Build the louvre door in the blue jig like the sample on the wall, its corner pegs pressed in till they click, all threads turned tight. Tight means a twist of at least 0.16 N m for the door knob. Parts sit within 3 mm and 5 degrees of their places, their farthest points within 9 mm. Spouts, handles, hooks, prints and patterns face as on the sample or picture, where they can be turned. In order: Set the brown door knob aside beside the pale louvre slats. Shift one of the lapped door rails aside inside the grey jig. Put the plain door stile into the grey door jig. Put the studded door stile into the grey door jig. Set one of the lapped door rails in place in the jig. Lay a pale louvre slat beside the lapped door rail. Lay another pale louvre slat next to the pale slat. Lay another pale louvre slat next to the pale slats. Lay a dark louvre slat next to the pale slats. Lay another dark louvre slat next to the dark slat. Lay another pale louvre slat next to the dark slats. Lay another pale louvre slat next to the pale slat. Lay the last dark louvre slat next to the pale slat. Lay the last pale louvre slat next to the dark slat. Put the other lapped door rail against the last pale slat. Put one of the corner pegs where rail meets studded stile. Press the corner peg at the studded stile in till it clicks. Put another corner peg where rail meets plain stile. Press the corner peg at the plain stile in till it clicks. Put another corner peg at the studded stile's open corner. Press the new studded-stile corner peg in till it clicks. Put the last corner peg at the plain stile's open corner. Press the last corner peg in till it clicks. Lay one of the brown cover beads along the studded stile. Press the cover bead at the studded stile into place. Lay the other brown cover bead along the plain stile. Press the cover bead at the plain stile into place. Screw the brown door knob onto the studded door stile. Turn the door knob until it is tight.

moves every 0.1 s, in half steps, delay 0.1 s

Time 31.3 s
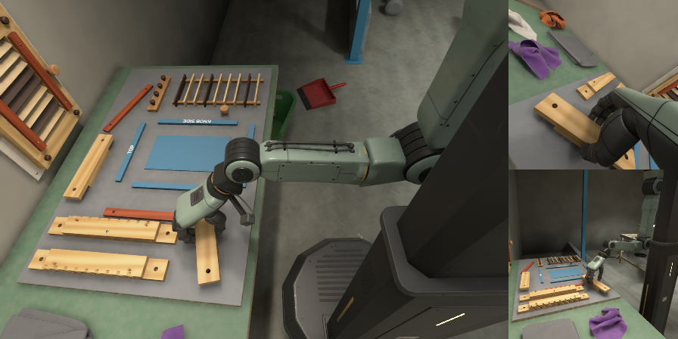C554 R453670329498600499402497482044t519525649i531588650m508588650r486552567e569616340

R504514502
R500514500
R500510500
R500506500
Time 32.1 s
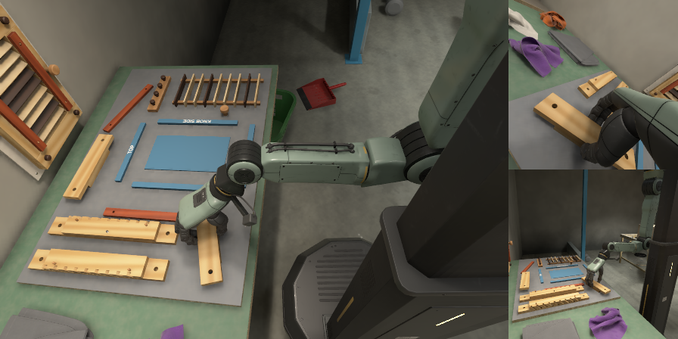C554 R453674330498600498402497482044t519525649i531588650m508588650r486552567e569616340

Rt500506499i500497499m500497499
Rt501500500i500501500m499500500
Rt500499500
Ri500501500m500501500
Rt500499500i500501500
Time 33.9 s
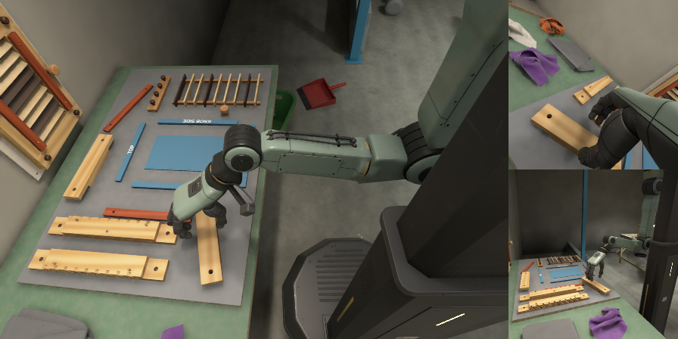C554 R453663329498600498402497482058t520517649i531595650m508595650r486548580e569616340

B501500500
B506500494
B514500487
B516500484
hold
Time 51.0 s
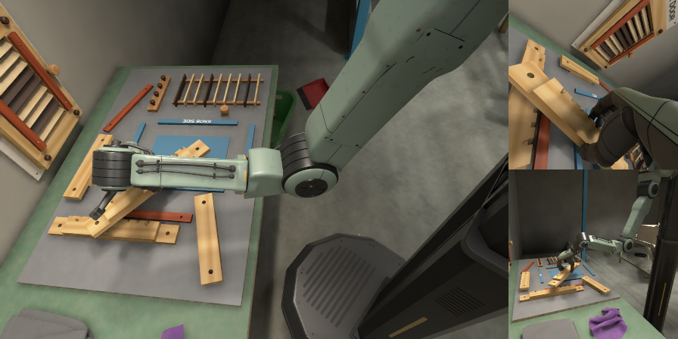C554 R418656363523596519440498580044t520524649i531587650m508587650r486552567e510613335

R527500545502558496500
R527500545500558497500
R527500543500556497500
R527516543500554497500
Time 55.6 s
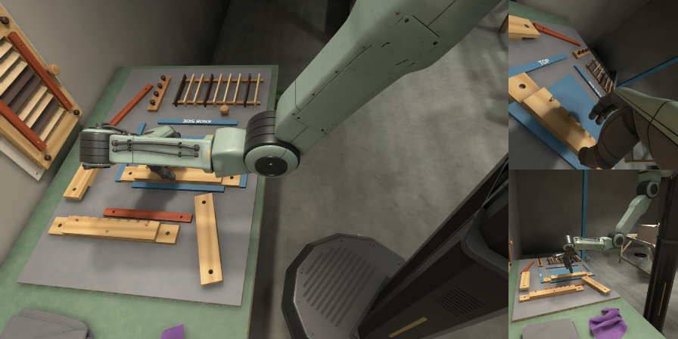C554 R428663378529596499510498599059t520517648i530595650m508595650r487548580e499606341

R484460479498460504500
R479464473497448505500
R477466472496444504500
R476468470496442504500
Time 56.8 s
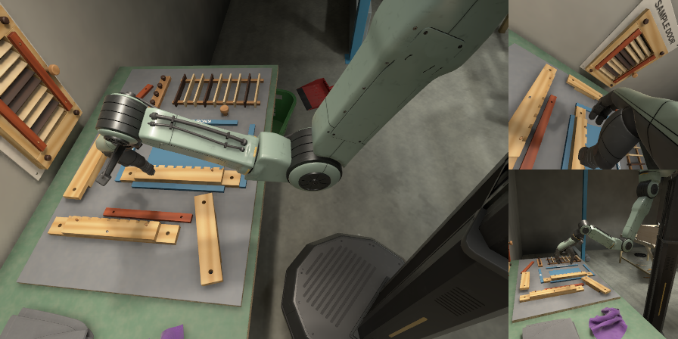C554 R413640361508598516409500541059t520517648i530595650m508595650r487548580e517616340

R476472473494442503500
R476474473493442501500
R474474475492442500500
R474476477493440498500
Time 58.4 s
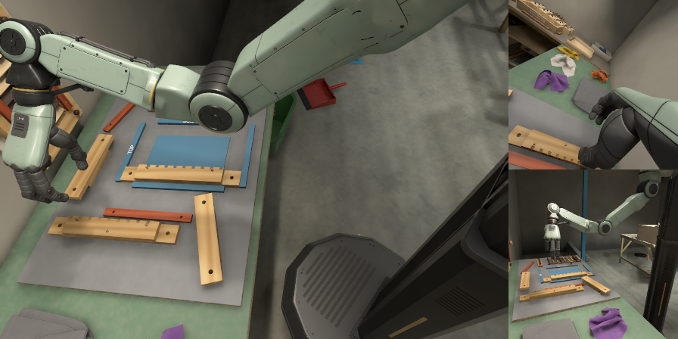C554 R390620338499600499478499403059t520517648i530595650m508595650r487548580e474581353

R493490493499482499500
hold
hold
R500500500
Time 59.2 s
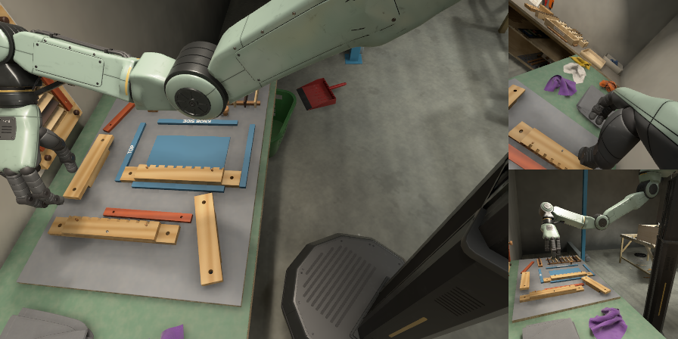C554 R389621336500600498489498401059t520517648i530595650m508595650r487548580e471580353

R500546500e500540500
R500546500e500540500
R500540500e500540500
R500536500e500540500
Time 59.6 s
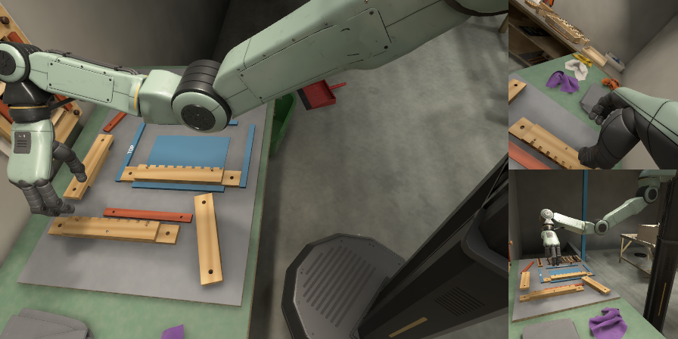C554 R389631336500600498489498401059t520517648i530595650m508595650r487548580e471589353

R500538500e500540500
R500540500e500540500
R500542500e500540500
R500538500e500540500
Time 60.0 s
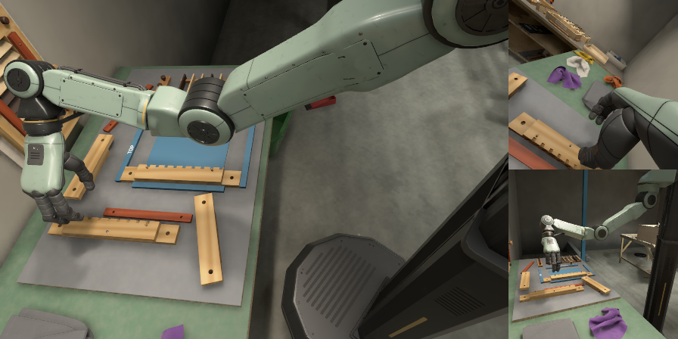C554 R389640336500600498489498401059t520517648i530595650m508595650r487548580e471597353

R501536501e500540500
R501536501e500538500
R500538500e500536500
R500538500e500536500
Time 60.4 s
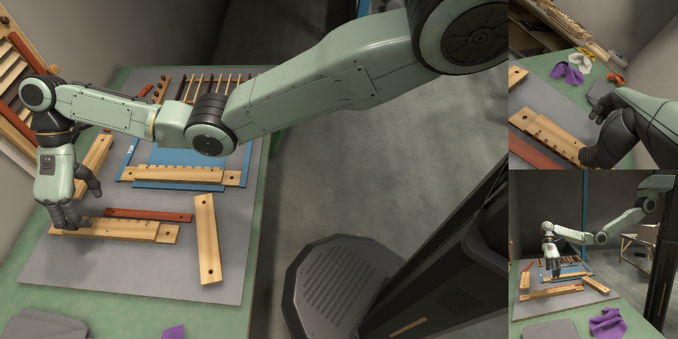C554 R389648337500600498489498401059t520517648i530595650m508595650r487548580e471606353

R500536500e500538500
R500536500e500538500
R500536500e500538500
R500532500e499538501
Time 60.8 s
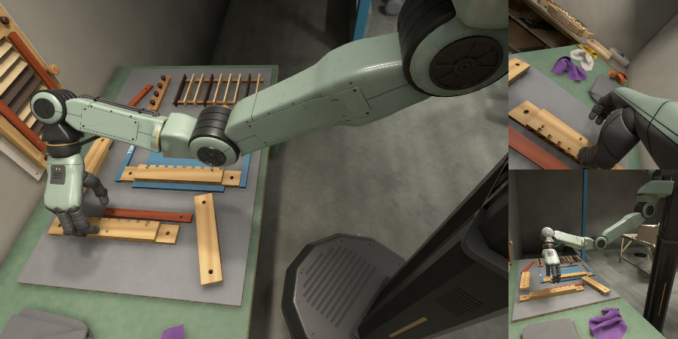C554 R389656337500600498489498401059t520517648i530595650m508595650r487548580e471614353

R500522500e497532500
Re499516501
hold
hold
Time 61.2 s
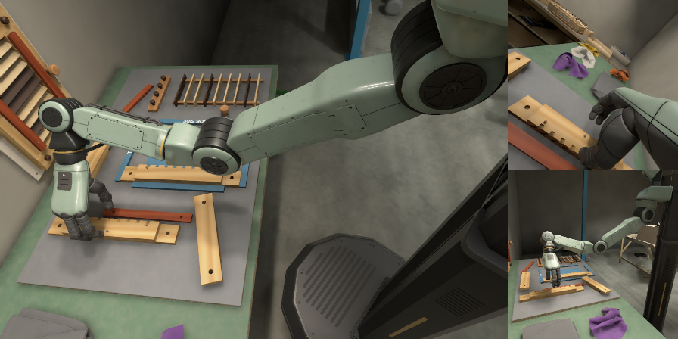C554 R389660337500600498489498401059t520517648i530595650m508595650r487548580e470618353

hold
hold
R500522500
R501538499499500499500
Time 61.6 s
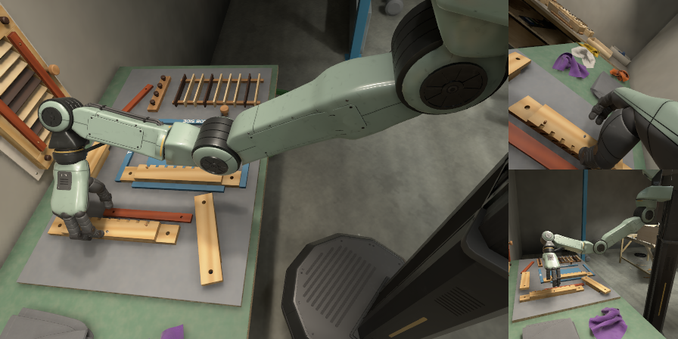C554 R389662337500600498489498401059t520517648i530595650m508595650r487548580e471619353

R501528499
hold
hold
R501500501
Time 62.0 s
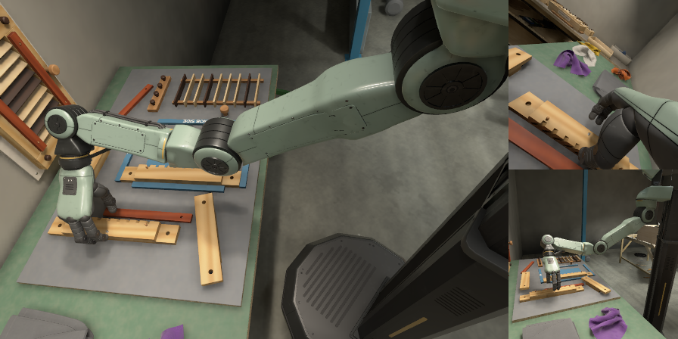C554 R389665336500600498489498401059t520517648i530595650m508595650r487548580e471619353

R500504500
R499520501
R499534501501498501500
R500540500
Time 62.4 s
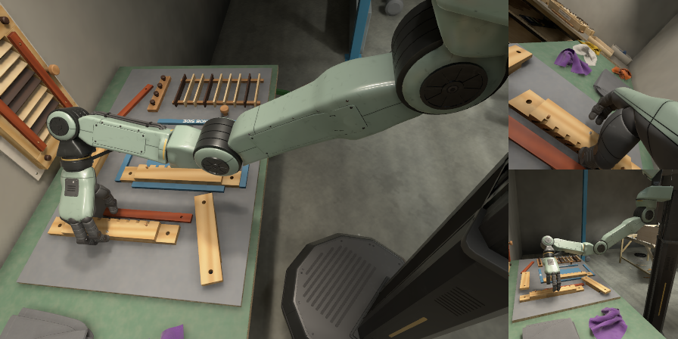C554 R389669337500600498489498401059t520517648i530595650m508595650r487548580e471619353

R500534500
R501520501
hold
hold
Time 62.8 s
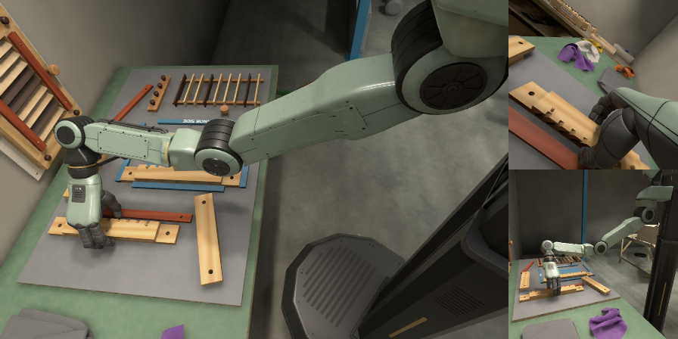C554 R389674337500600498490498401059t520517648i530595650m508595650r487548580e471620353

R500500500
Rt500501500i500498500m500498500
Rt500505500i500495500m500495500
Rm500495500
Ri500495500m500495500
Rt499504500i500495500m500494500
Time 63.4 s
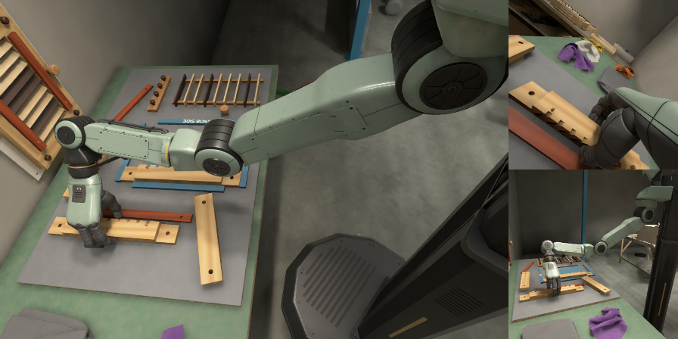C554 R389674337500600498489498401050t520521648i530590650m508590650r487548580e471620353

Ri500495500m500494500
Rt500503500i500498500m500498499
Rt501513498i500495499m500495498r500500497
Rt502523495i499491497m500491496r500500496
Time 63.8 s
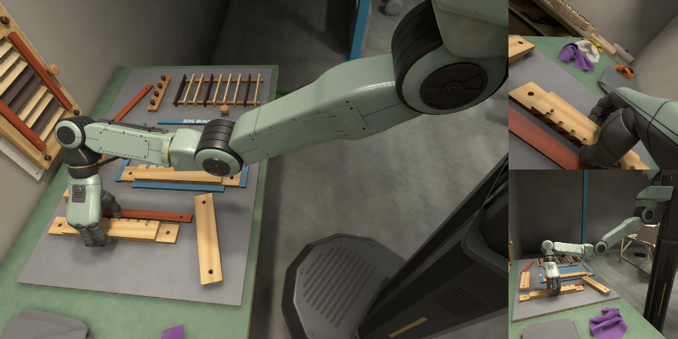C554 R389674337500600498489498401046t520522649i531588650m508588650r487548579e471620353

Rt502526494i499489497m500489496
R500496500t502526494i499487497m499487496r500500496
R500474500i499486498
R501446501500502500500r500500497
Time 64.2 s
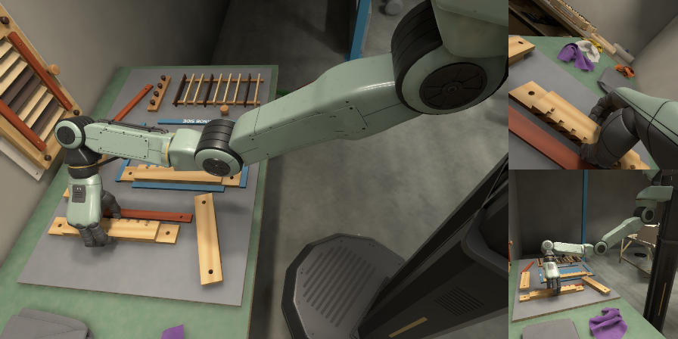C554 R389672337500600498489498401044t520524648i531587650m508587650r487548574e471620353

R507420510500512500500r500501497
R512412522500524500500
R519440536500538500500r500501497
R524472548500548500500
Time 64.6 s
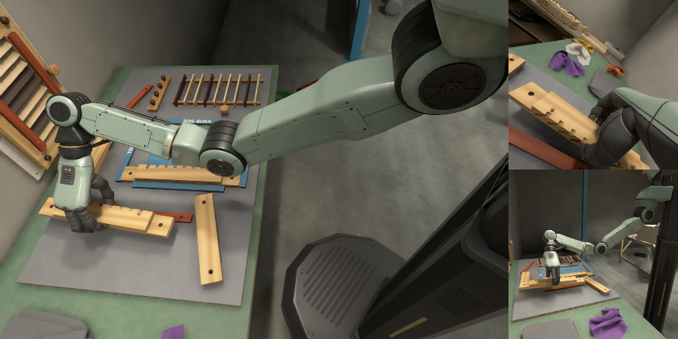C554 R391656341499600499472498404044t520524648i531587650m508587650r487549571e475625355

R528494555500554500500r500501497
R527498557500558500500
R527500557500558500500
R528500555500556500500r500502499
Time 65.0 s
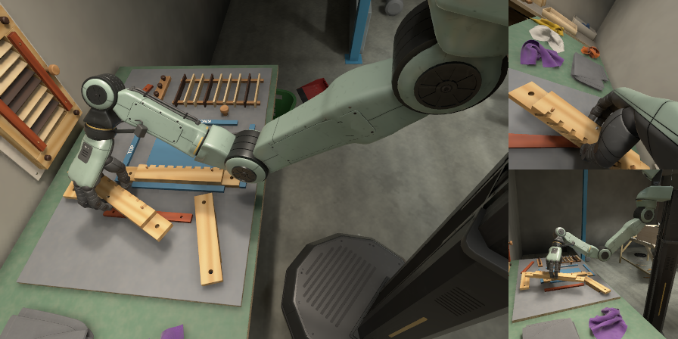C554 R397655354498600499434498425044t520524648i531587650m508587650r486550568e488637358

R527500554500556500500
R527500557500558500500
R527498557501556499500
R527498554503556500500
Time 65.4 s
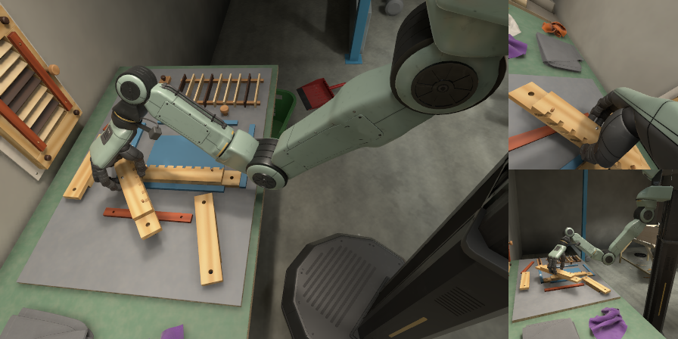C554 R403656366498600499408498460044t520524648i531587650m508587650r486552567e498645358

R527498554503556500500
R528500555501558499500
R527500557501558499500
R525500555503556500500
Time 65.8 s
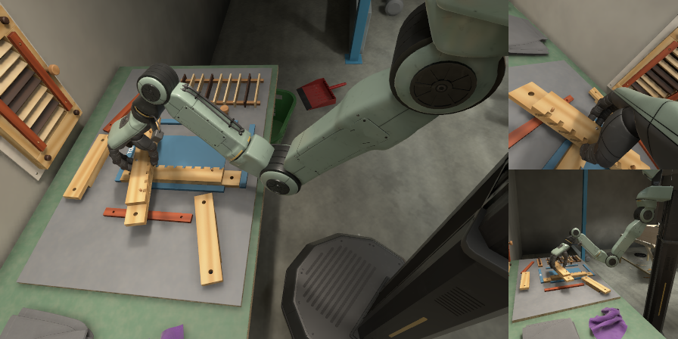C554 R409656379498600501400498503044t520524648i531587650m508587650r486552567e505650357

R527498554503556500500
R527500554501556499500
R525500555501556499500
R525498555501558499500
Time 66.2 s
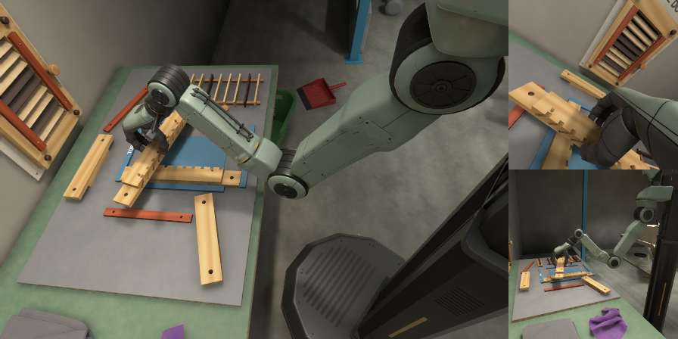C554 R415656391498600502411498545044t520524648i531587650m508587650r486552567e508652356

R525500555501558499500
R524500554501556499500
R525500555501556499500
R525498555502558496500
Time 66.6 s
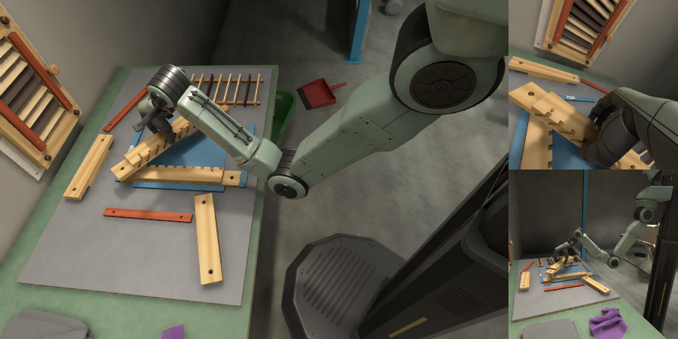C554 R421656403499600502438498579044t520524648i531587650m508587650r486552567e507651356

R525498555502558496500
R525500555501556499500
R525502555501556499500
R524504554500556497500
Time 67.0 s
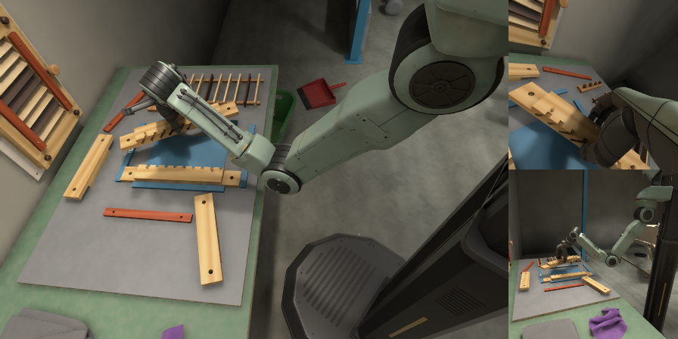C554 R427656416500600502478498597044t520524648i531587650m508587650r486552567e503648359

R524524551500554497500
R522546545500546497500
R513556526501528499500
R502550509501510499500
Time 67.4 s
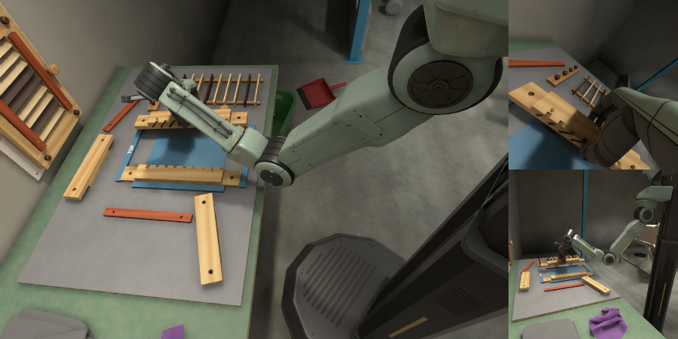C554 R431665425502600502511498599044t520524648i531587650m508587650r486552567e501646362

R500532500
hold
hold
Rt503526494m500488497
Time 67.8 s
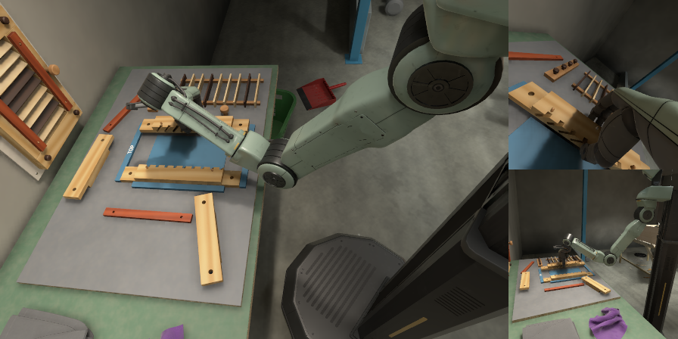C554 R431669425502600502511498599044t520524648i531587650m508587650r486552567e502647361

hold
R500506500
R500514500500498500500
R497512500
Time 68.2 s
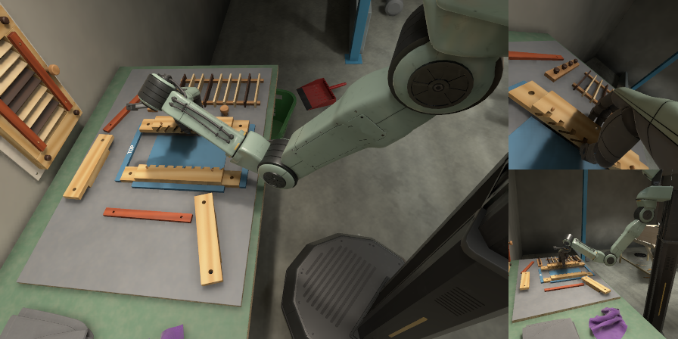C554 R431671425502600502511498599044t520524648i531587650m508587650r486552567e503648361

R494504500
R496502501500500503500
R500504500501500504500
R503502503501500504500
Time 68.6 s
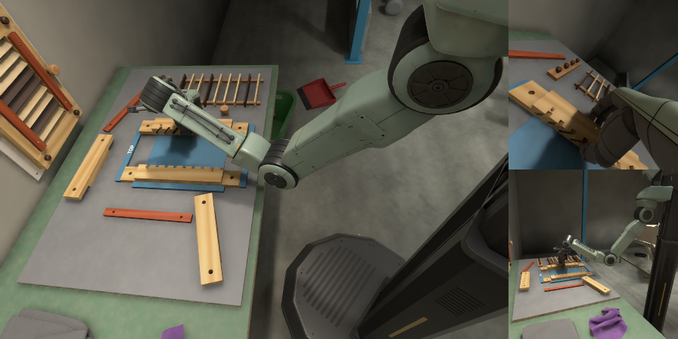C554 R430672425501600502510498599044t520524648i531587650m508587650r486552567e504648361

R503500506
R503506506
R501510501
R501508499
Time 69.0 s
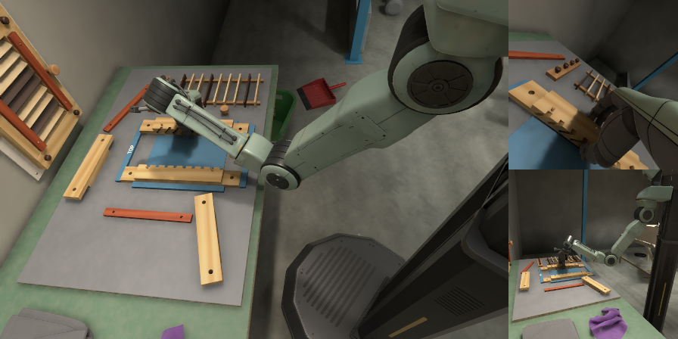C554 R430673426499600502510498599044t520524648i531587650m508587650r486552567e504648361

hold
R500508500
hold
R500500500t502521496i498489498m500490498
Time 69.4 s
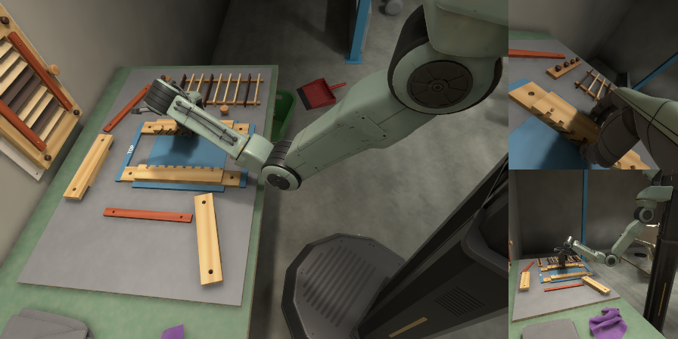C554 R431674426500600502510498599044t520524648i531587650m508587650r486552567e505649360

Rt501508499i499496499m500496499
Rt500499500i501500500m499500500
Ri501501500m500501500
Ri500501500
Rt500500499i500501500m500501500
Rt500498500i500503500m500503500
Rt500494500i500507500m500508499r500499503
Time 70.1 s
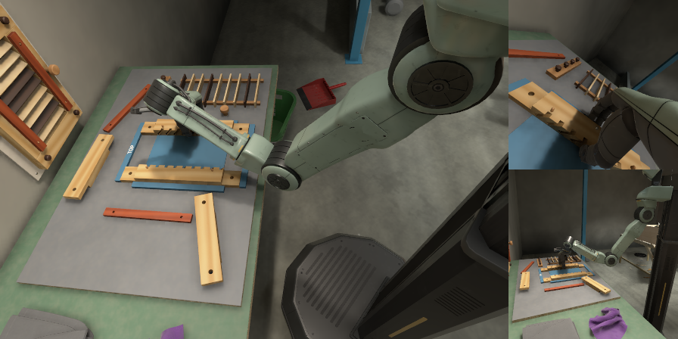C554 R430674426500600502510498599050t520521648i531590650m508589650r486552567e505649360

Ri500506500m500506500r500498506
Rt500498501i500503500m500503500r500499506
R500498500t500501500r500499507
R500476500r500499506
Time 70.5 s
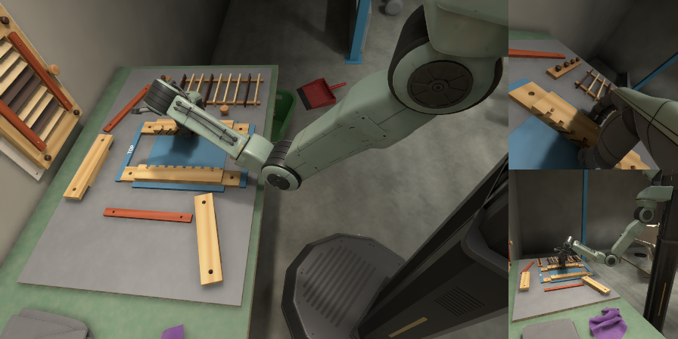C554 R430674426500600502510498599059t520517649i531595650m508595650r487550574e505649360

R496450498500498500500r500498505
R472436487500484500500
R445434474500468500500r500499502
R421456463500454500500
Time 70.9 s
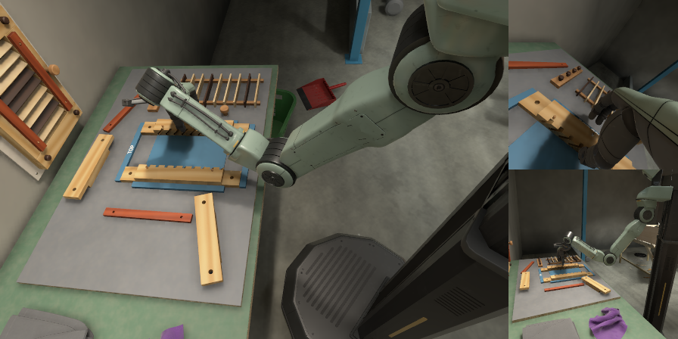C554 R425662423499600502498498600058t520518649i531595650m508595650r487548579e499645361

R405478457500446500500
R400494455500444500500
R399498453500442500500
R398498455499442501500
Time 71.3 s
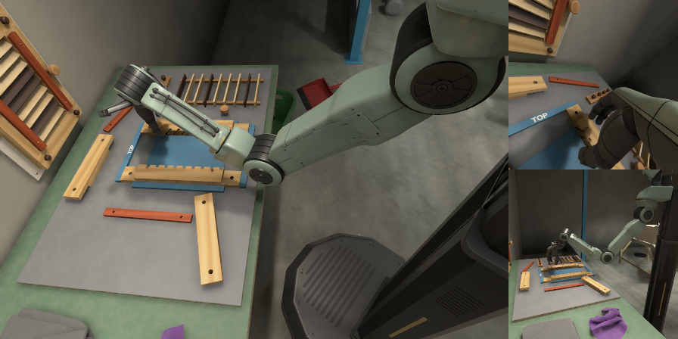C554 R403659414500600502457498590058t520518648i531595650m508595650r487548580e492640360

R400498455500442503500
R400498455500442503500
R399498453500442503500
R400498455500442503500
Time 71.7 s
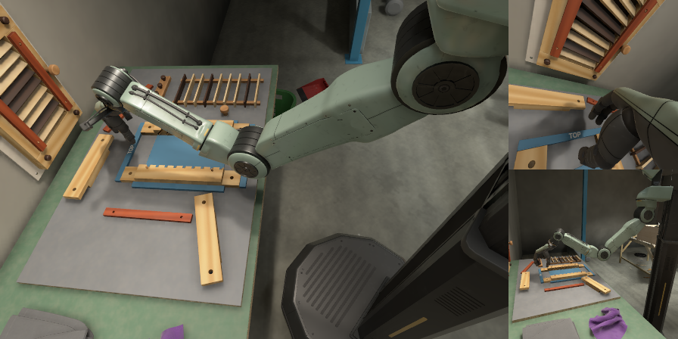C554 R381658403499600502423498563058t520518648i531595650m508595650r487548580e484632361

R403500458499444501500
R417504464497452503500
R432510469498462504500
R441514473500466503500
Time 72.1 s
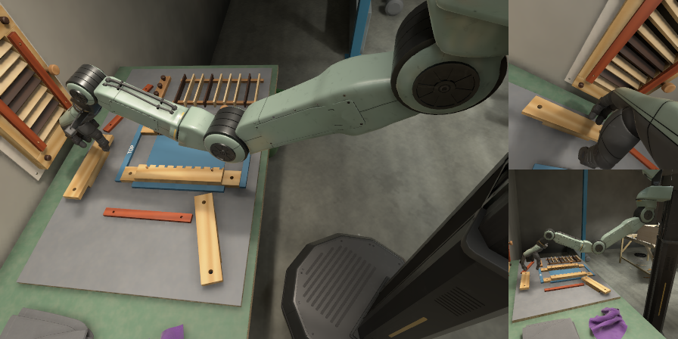C554 R362659395499600501405499531058t520518648i531595650m508595650r487548580e473619364

R452520476500472503500
R465532485500480503500
R481534493499488501500
R493518498
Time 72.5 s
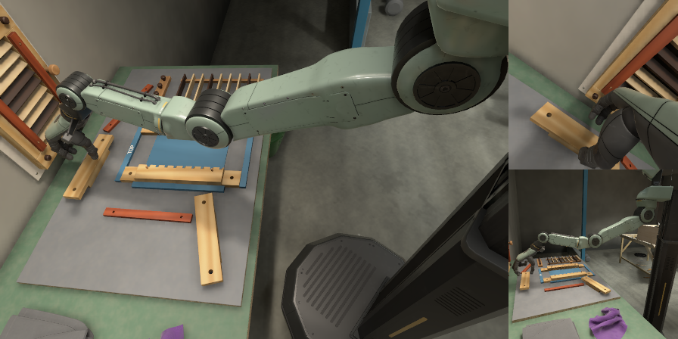C554 R354664392499600501401499515058t520518648i531595650m508595650r487548580e467608365

R500506500
R500502500500500503500
hold
hold
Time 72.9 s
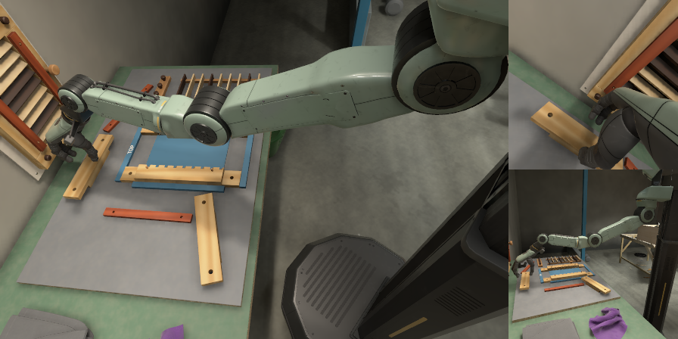C554 R354665391498600501401498515058t520518648i531595650m508595650r487548580e468609365

hold
R503520500
R503538500
R501544501
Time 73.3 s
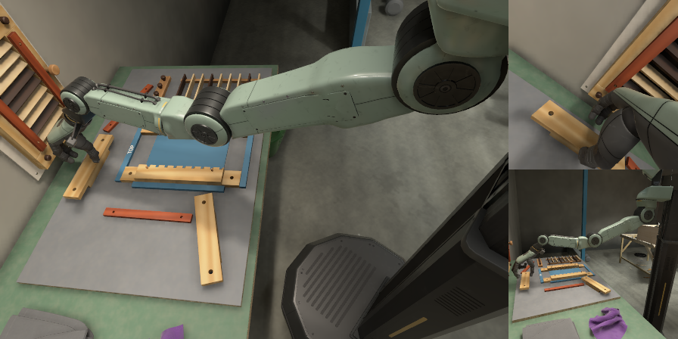C554 R354669391498600501401498515058t520518648i531595650m508595650r487548580e468609365

R499534501
R500520500
hold
R500498500500500500500
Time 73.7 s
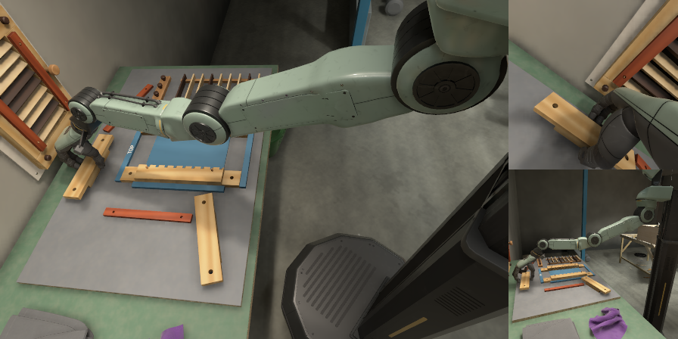C554 R354674392498600501401498515058t520518648i531595650m508595650r487548580e467608366

hold
hold
Rt499502500i500498500m500498500
Rt499505500i500494500m500494500
hold
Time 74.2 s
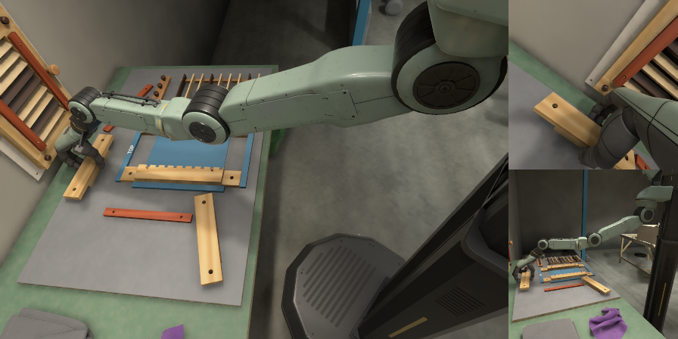C554 R354674392498600500401498515056t520519648i531594650m508594650r487548580e467608366

Rt500504500i500494499m500494499
Rt500504500i500494500m500494500
Rt500499500i499499500m500499500
Rt501509499i499496500m500496499r500500498
Rt502520496i499492498m500492497r500500496
